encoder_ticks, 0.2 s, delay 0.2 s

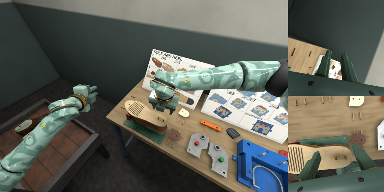R joints 95 24 -103 107 -140 99 79, 463 -88 995, 26 -11 -96, -40 -92 0, 70. L joints 18 37 -23 119 24 -64 144, 556 251 1024, 91 -9 -40, 40 -5 91, 22. Torso joints 386. Base. Head 0 46. Camera 131 0 1424, 70 0 -72, 0 -100 0
3129,2316,873,3262,455,3177,2952,70,2255,2474,1785,3406,2317,1315,3689,22,386,0,0,2048,2047,2569

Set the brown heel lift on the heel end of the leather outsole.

3142,2408,851,3340,476,3033,2698,70,2256,2473,1784,3406,2317,1314,3690,22,386,0,0,2048,2046,2569
